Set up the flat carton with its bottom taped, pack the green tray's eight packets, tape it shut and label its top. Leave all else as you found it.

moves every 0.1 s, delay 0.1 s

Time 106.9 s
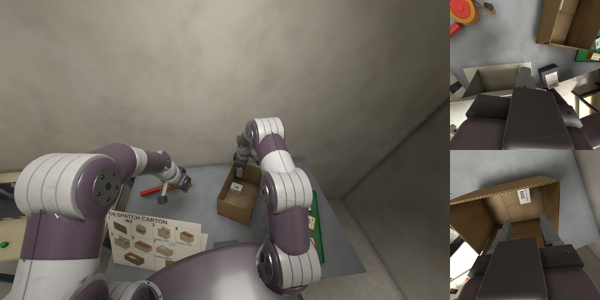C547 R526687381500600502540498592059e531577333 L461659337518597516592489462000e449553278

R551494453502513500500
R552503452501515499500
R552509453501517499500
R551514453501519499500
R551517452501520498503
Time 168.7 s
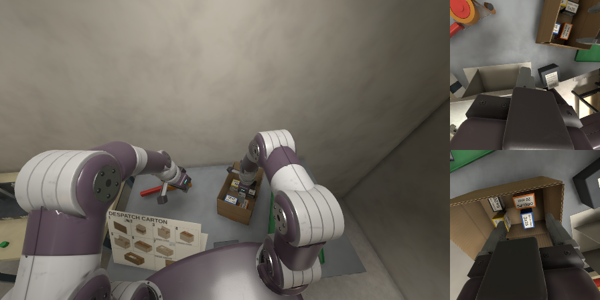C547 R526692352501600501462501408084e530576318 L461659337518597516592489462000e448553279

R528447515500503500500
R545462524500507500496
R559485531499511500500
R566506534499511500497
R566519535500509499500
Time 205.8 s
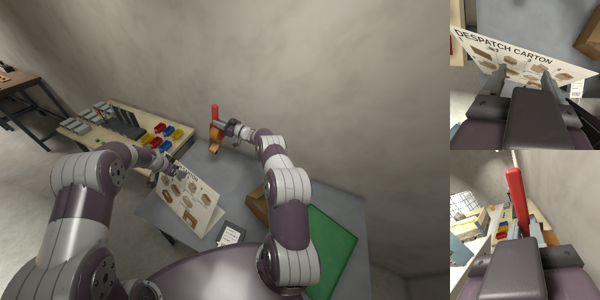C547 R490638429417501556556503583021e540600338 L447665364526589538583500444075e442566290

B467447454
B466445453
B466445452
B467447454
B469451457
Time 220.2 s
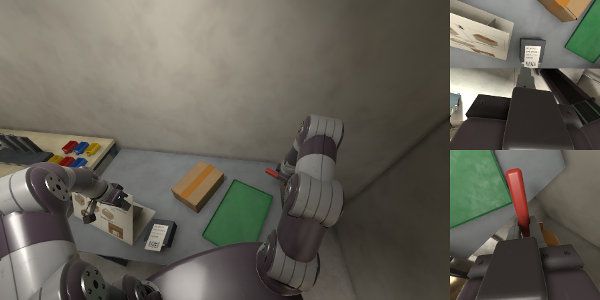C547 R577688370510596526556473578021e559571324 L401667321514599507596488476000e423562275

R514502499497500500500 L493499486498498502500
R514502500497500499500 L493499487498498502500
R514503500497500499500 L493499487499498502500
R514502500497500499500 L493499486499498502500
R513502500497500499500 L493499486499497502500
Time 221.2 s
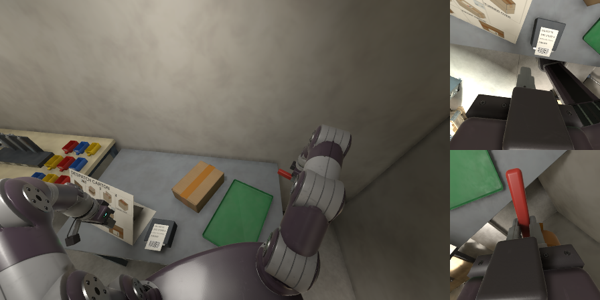C547 R599695374502600507557493582021e575586330 L391670302504600502599497488000e422560268

Re505501507
R497496498500500498500
Re502495506
R499497499499500499500
Re504496507
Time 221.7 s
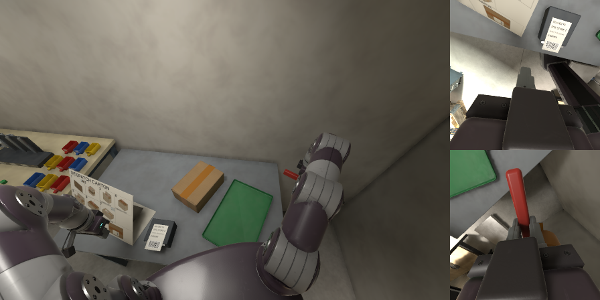C547 R605697374500600501557500582021e578592331 L388673297500600501600500491000e421561267

Re503496505
Re503495505
Re503495504
R498496497 L498500497
Re503493504
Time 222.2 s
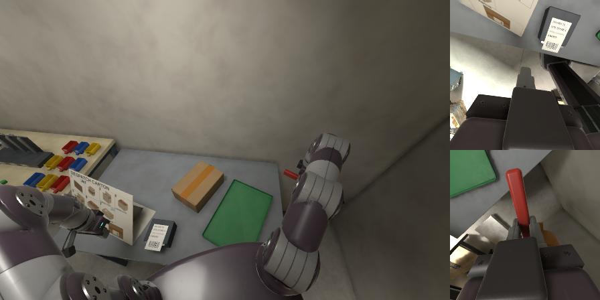C547 R605697374499600500557500582021e577592331 L388673297500600500600500491000e420561267

Re504493506
R500498498
hold
hold
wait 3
B502503503
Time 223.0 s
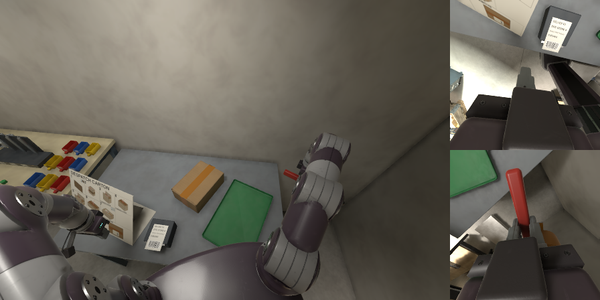C547 R605697374499600500557500582021e578592331 L388673297500600500600500491000e420561267

B506511510
R498497499499500498500 B512522518
B517533527
B522542534
R496496500 B525549540
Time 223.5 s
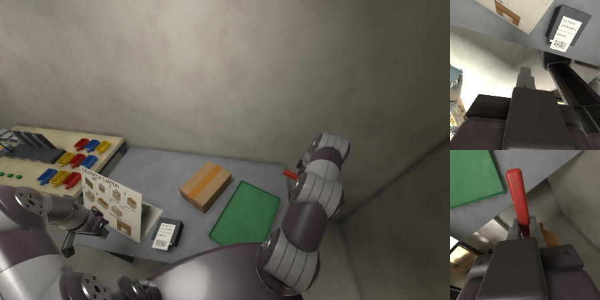C547 R603697374499600500557501582021e574592332 L386672297500600501600500491000e417561267

B528554545
L501499498 B529557548
B529558548
B529557548
B528554546
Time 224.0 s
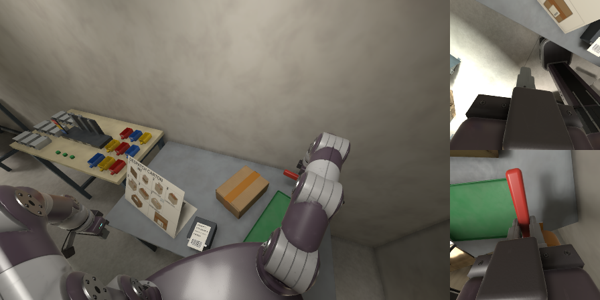C547 R605697374500600499557501582021e577592331 L388673297500600500600500491000e420561266

B525549541
B522543535
B518535529
B513525521
B507514512
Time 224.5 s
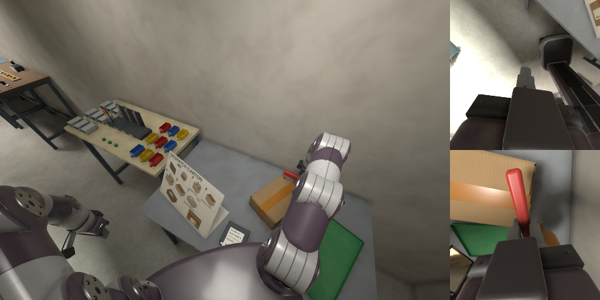C547 R606696373500600499557500582021e579592330 L389673296501600501600499491000e422561266

B504505506
B508504507
B517510514
B527517523
B536523531
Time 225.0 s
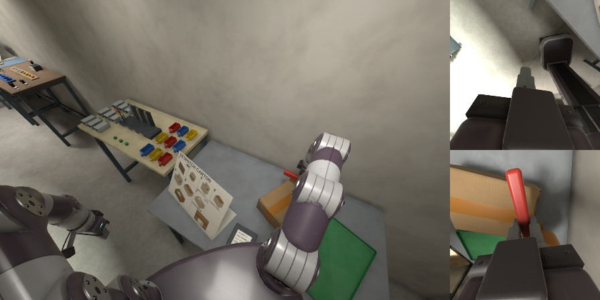C547 R604697375499600500557500582021e574592333 L387672298499600501600501492000e417561269

B544528537
B549532542
B552534545
B554535547
B554536547
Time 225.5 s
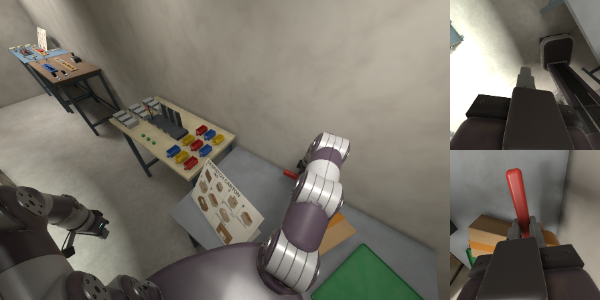C547 R605697374500600499557501582021e573592335 L388673297500600500600500491000e417561268

B552535546
B548532543
B543528538
B536523531
B527517523
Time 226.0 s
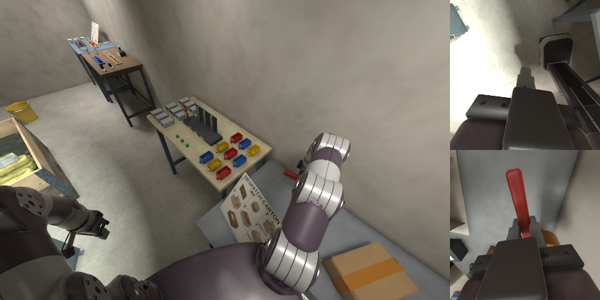C547 R606697373500600499557500582021e579592330 L389673296500600500600500491000e422561265

B517510515
B508504507
hold
hold
hold
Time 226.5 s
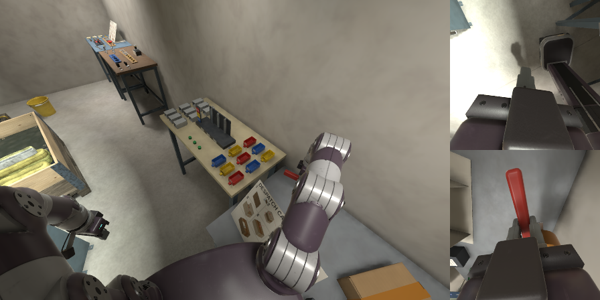C547 R605697373500600500557500582021e578592331 L389673296500600501600500491000e421561266

hold
hold
hold
hold
hold
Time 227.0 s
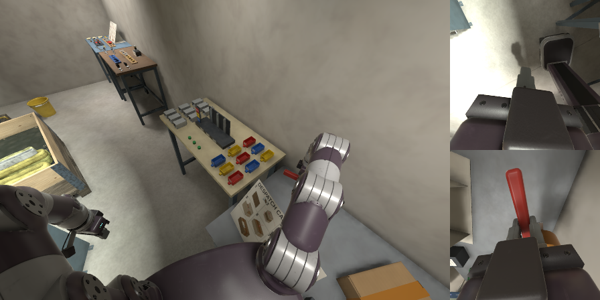C547 R605697374500600500557500582021e578592331 L388673297500600500600500491000e421561266

R498520499
R496543501
R496554501
R497552501
R497549500500501498500
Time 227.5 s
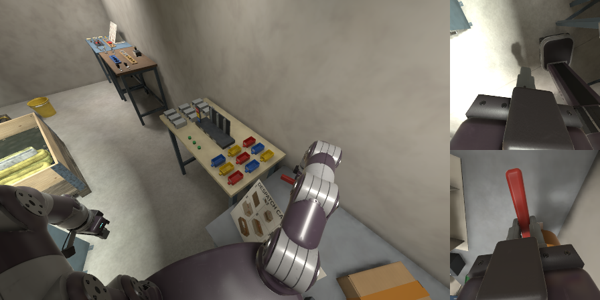C547 R604715375499600499556501583021e578610335 L388673297500600500600500491000e421561267

R497544499
R498534499
R499523499
R500511499
R500503499501500500535
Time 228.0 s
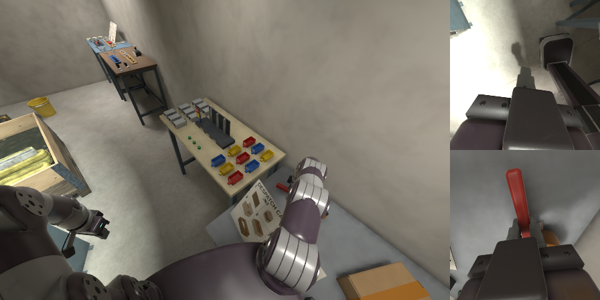C547 R603734375500600499557501582021e578627335 L388673297500600501600500491000e420561267

R499500498
hold
hold
hold
R499498499
R499494499
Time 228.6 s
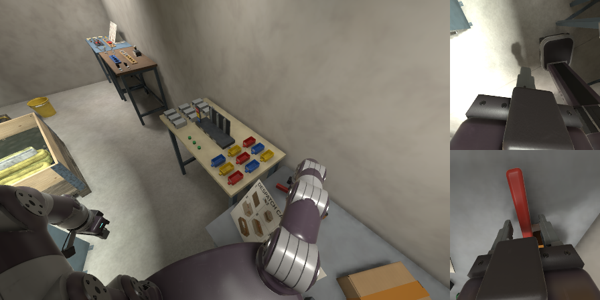C547 R603735375500600500557500582056e578628335 L388673297500600501600500491000e421561267

R500479499
R500462499
R500448499
R499439499
R499435499499500500500
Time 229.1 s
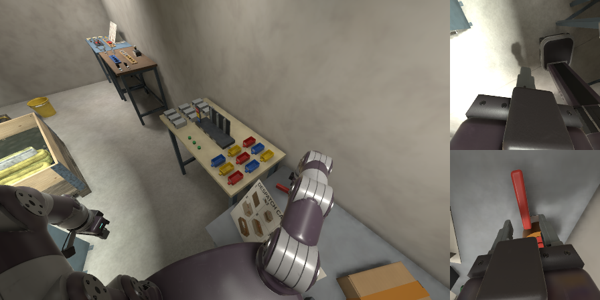C547 R603721375500600501557499582056e578613335 L388673297500600500600500491000e421561267

R499439499
R499462499
R500486499
hold
R500499499
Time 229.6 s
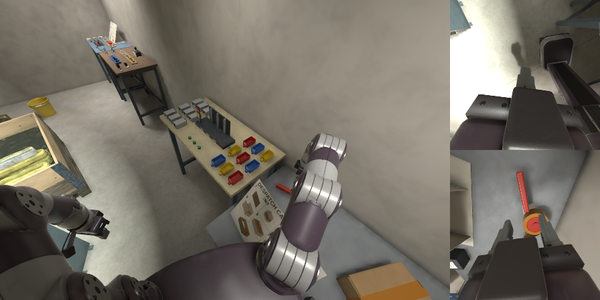C547 R603698376500600500557500582056e577593333 L388673297500600501600500491000e421561267

hold
B496500500
B488499500
B479499501
B471498501
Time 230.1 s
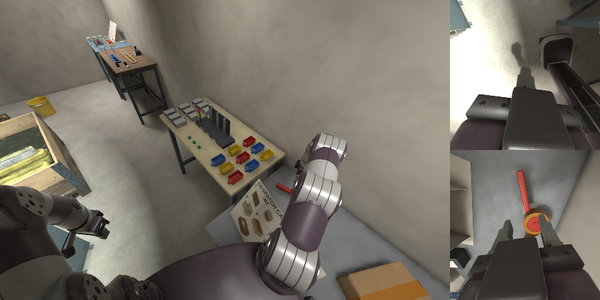C547 R603698374500600499557501582056e578593329 L389673296500600500600500491000e422561263

B464498501
B457498501
B450497501
B444497501
B440497502
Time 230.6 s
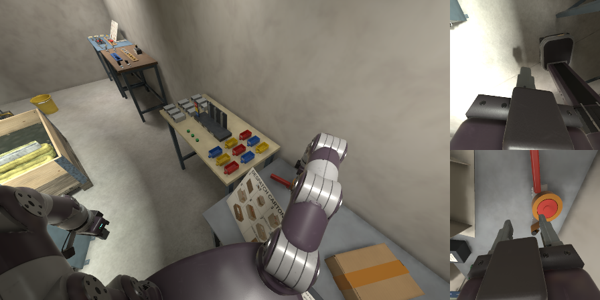C547 R603698375500600500557500582056e577593331 L389673296500600500600500491000e421561266

L500499498 B436496502
B433496502
B430496502
B430496502
B430496501
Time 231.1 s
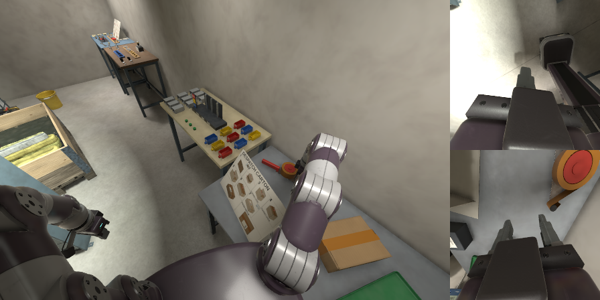C547 R603698375500600500557500582056e576593332 L388673297500600500600500491000e421561267

B431496501
B433496502
B436497502
B440497502
B445497501
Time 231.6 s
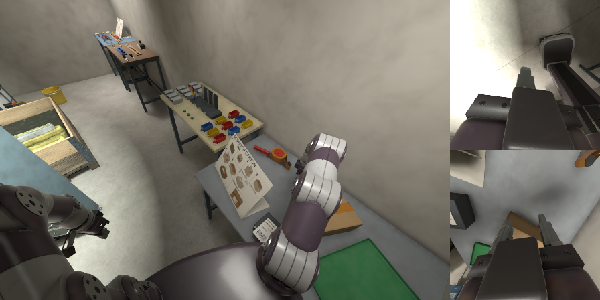C547 R603698376500600500557500582056e576593333 L388673297500600501600500491000e420561268

B451497501
B457498501
B465498501
B473498501
B481499501
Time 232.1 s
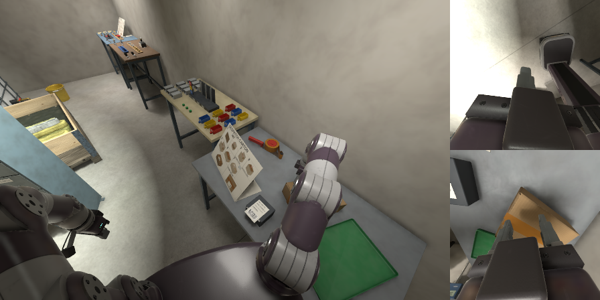C547 R603698376500600500557500582056e576593334 L388672298500600501600500491000e420561268

B488499500
hold
hold
hold
hold
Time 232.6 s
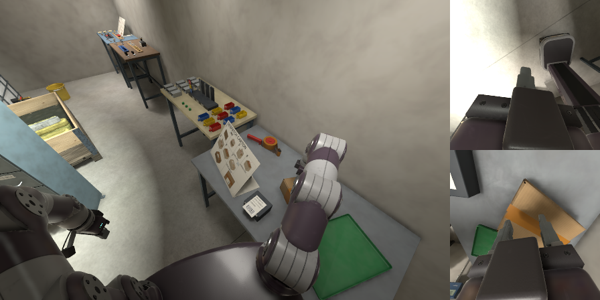C547 R603698376500600500557500582056e576593333 L388673297500600501600500491000e420561267

hold
hold
R497474498508500495497
R492452498516500491500
R480448491520499489500
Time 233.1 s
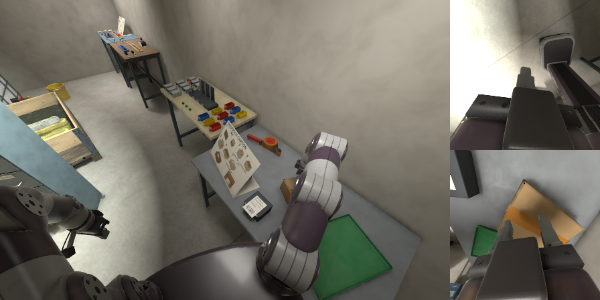C547 R602694375503600504557495582053e574588330 L388673297500600500600500491000e420561267

R469457484521498489496
R459472480521496490500
R454488477521494490500
R452500477522492491500
R450508477521493493496
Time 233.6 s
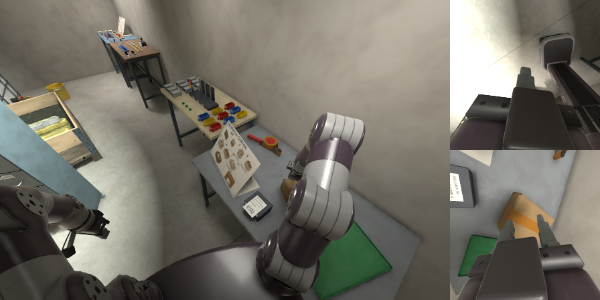C547 R586676368521588543547452574049e560563315 L389673297500600501600500491000e421561268

R450514475517503499500
R453519473513513505500
R455523473509515505500
R456525474507512501496
R457526474506508496500
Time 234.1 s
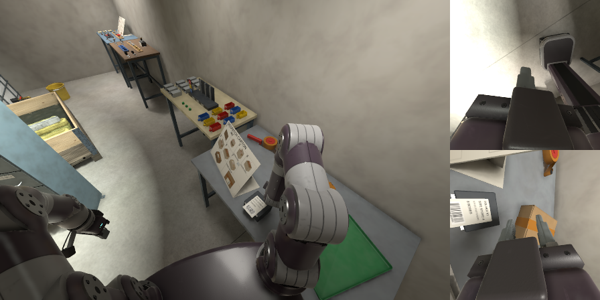C547 R559684355529571564552432552045e542574320 L388673297500600501600500491000e421561267

R459528474505505493500
R460529475506502489500
R461530476507501485496
R463530477510503482500
R466531478512506480500
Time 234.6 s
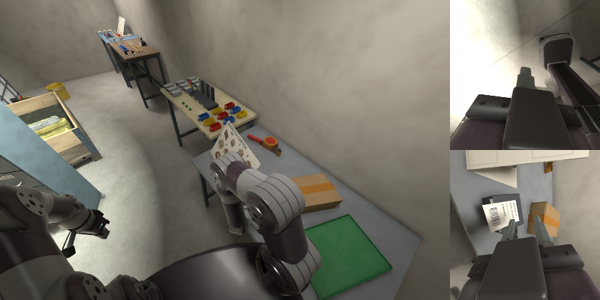C547 R537699342546557568543419538037e499600315 L389673297500600500600500491000e421561267

R473533479513513478500
R480535480513519478500
R490526485509516485500
R499511493503508494500
R502502499
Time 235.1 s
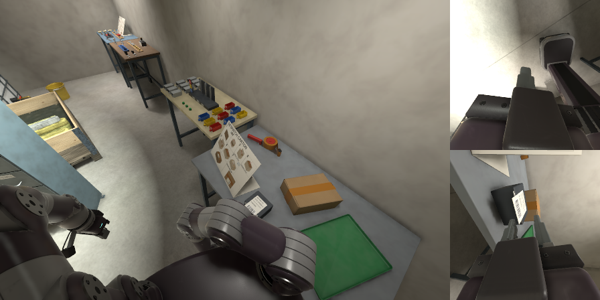C547 R524716333576518562514402511037e478637296 L389673297500600501600500491000e422561267

hold
hold
R500499500
hold
R502500501
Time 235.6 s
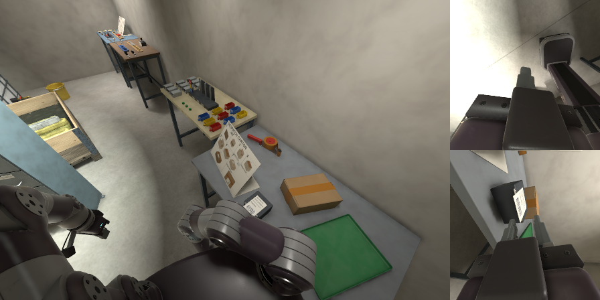C547 R524716332577517561514402511037e478638296 L389673297500600501600500491000e421561267

hold
R502500500
R501500500
hold
R503502502
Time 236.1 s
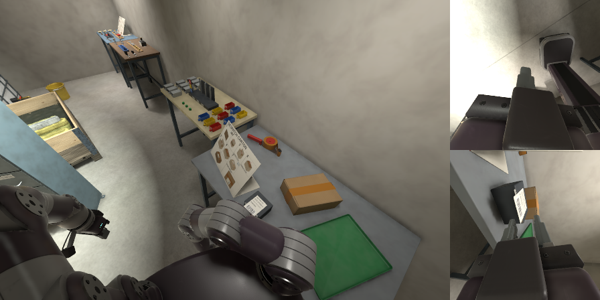C547 R524717333577518561514402511037e478638297 L389673297500600501600500491000e421561267

R510510511500501500500
R517517519
R521516520
R521510516500500500500
R517504512
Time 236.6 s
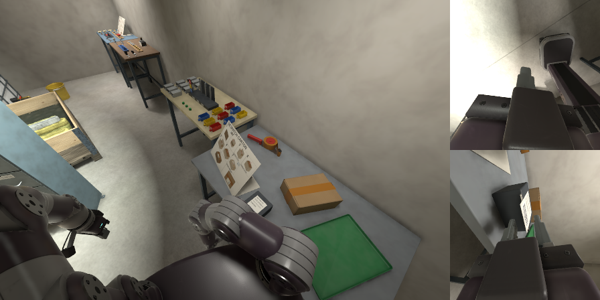C547 R531723340578517560513401511037e484644304 L389673297500600501600500491000e421561267

R512500508
R507499503
hold
hold
R501499499500500500462
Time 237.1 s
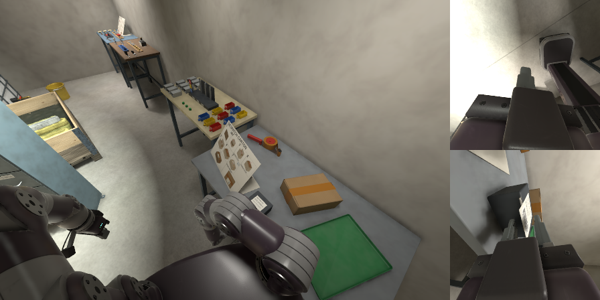C547 R535723343578517560513401511037e488645308 L389673297500600501600500491000e421561267

hold
hold
hold
hold
hold
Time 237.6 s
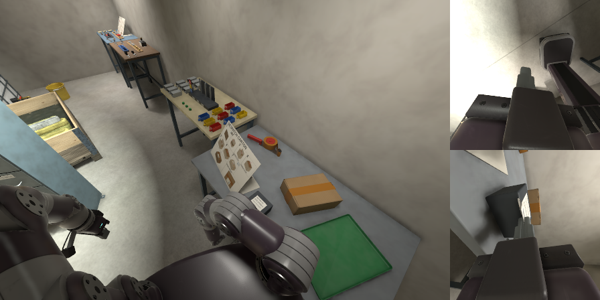C547 R535722344578516560512401510000e488645309 L389673297500600501600500491000e421561268

hold
R499501498
R497499497
R493494493
R488487489
R483478486
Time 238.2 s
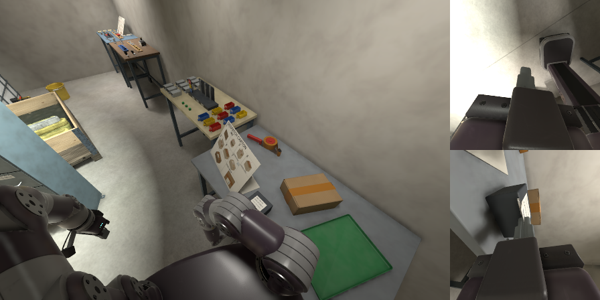C547 R534722342578517560513401511000e486644307 L388673297500600500600500491000e421561266

R483472487
R485468488
R489469490
R494481494
R499493498
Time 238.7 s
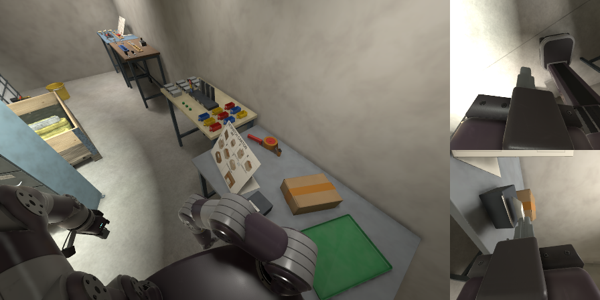C547 R526707336578518560514402511000e478629301 L389673297500600501600500491000e421561267

hold
hold
R501499499
hold
hold
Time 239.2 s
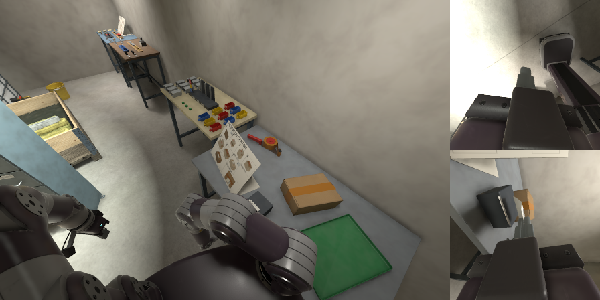C547 R525706336578517560513401511000e478628301 L389673297500600501600500491000e421561267

R502500498
hold
hold
R506498501500501501500
R531494508498504503500e519489521 Le500501500
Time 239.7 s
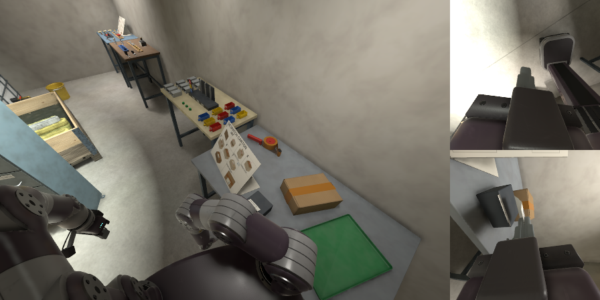C547 R525706336578517560513401511000e478628301 L389673297500600501600500491000e421561267

R556489514496509504500
R568486516496513505500
R570485516497515506500
R570483516498515505500
R569483515498515505500
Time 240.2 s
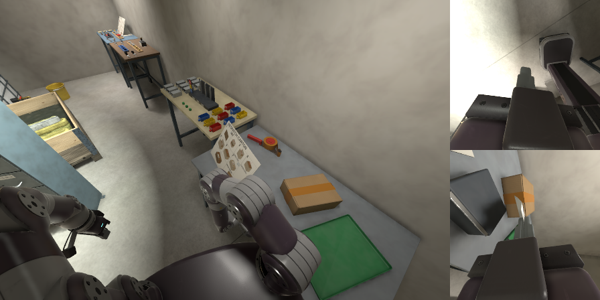C547 R552701342586527544523404513000e498618321 L389674297500600501600500491000e421562267

R568484515499514504500
R568484516500513504500
R569486517500511503500
R568490518500509503500
R565502517500505502500
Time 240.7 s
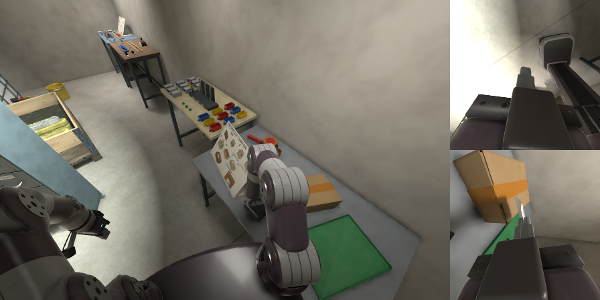C547 R589693351591535521534406508000e535605336 L389673297500600501600500491000e421562267

R557512515500502501500
R534511509
R512503503
hold
hold
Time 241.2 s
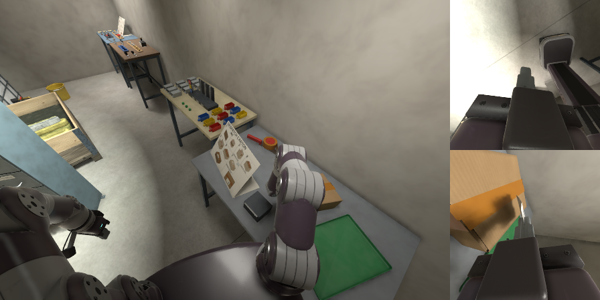C547 R612697357592537516536407507000e554608336 L388673297500600501600500491000e420562267

hold
hold
R500500500
R499500500
hold
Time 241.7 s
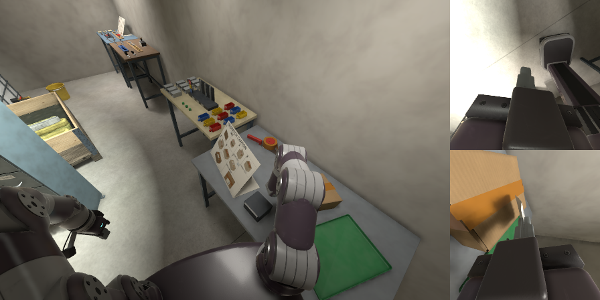C547 R612697358592537516536407507000e555608336 L388673297500600501600500491000e421562267

hold
hold
R507515498
R514530498
R515533499
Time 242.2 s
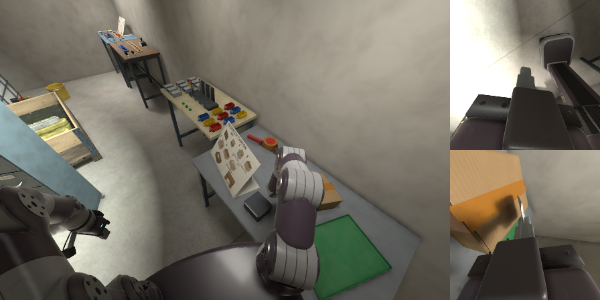C547 R615703358592537516536407507000e557614337 L389673297500600501600500491000e421562267

R513528500
R509519500
R505510499500500501513
R501503499
R500500499
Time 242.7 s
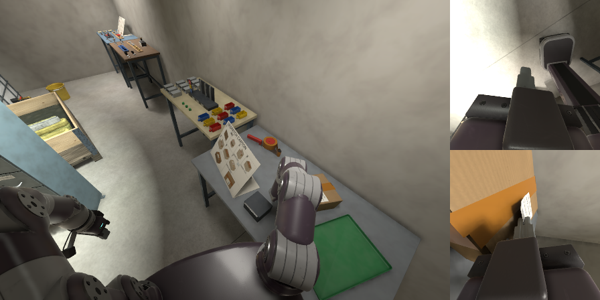C547 R619712358592537515537407507013e560623336 L388673297500600501600500491000e421562267

hold
hold
R499499499
R496499498
R488498497
R481496496
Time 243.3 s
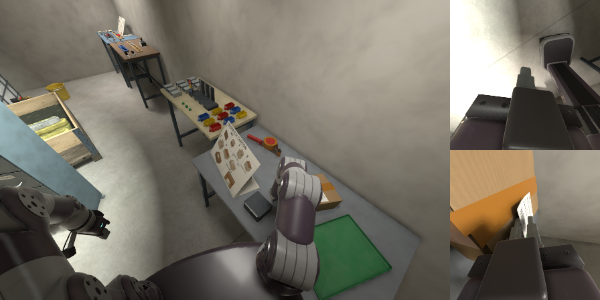C547 R618712358591538516537407507013e560623336 L388673297500600501600500491000e421562267

R479493495500500504500
R484488496499500509487
R501478500497500518500
R519472503495500527500
R534479504495500528500
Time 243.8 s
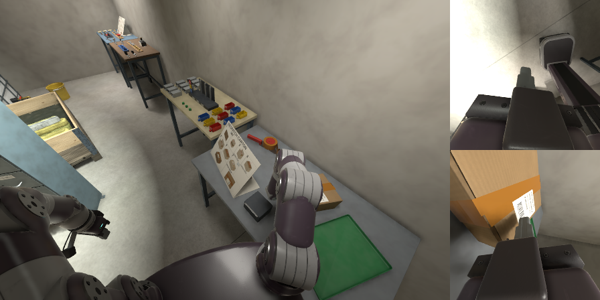C547 R612707356585550515550414509000e558610336 L389674297500600500600500491000e421562267

R539491506496500524500
R527497505497500514500
R509498502499500505500
hold
hold
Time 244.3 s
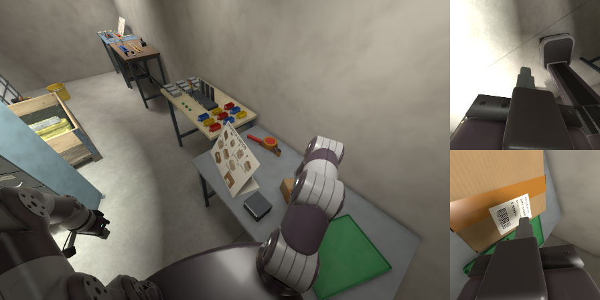C547 R624702359563577511575436514000e573594330 L388673297500600501600500491000e420562267

hold
hold
R501499498
hold
hold
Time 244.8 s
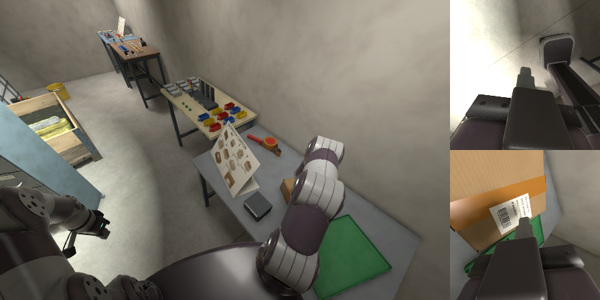C547 R625702359564576511575436513000e573594330 L388673297500600501600500491000e421562267

hold
R518511501
R536523504
R537527504
R527524503
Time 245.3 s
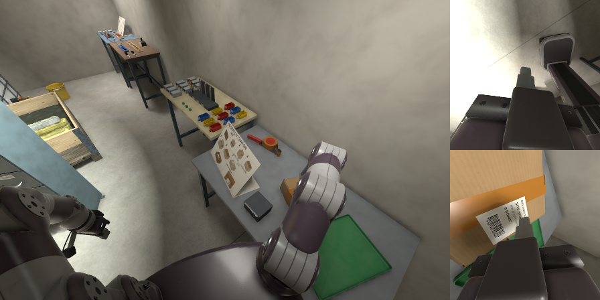C547 R634708360564577511575436513000e579600330 L388673297500600501600500491000e421562267

R514520501
R504514500501500500500
R499507499
hold
hold
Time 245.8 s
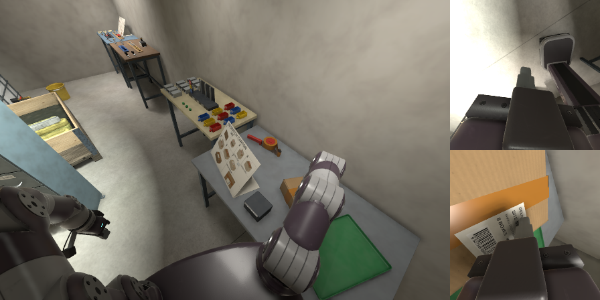C547 R640715361564576511575435513000e584610330 L389674297500600501600500491000e421562268

hold
R499497499
R496490498
R484487496
R471491493
